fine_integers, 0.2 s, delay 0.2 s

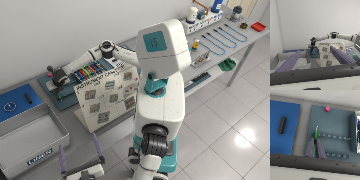R 649 -235 902, 30 -30 -91, -72 -70 0, 10. L 363 262 1196, 42 -90 -7, -88 -43 22, 128. Base. Camera 180 764 2093, -2 -68 -73, -99 -9 11
64871,-23462,90200,26844,-11367,5997,979,36270,26211,119634,16429,-8002,13267,12800,0,0,0

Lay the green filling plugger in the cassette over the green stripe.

62387,-28008,94007,26843,-11365,6010,693,36196,26230,119666,16422,-8005,13274,12800,1,1,0
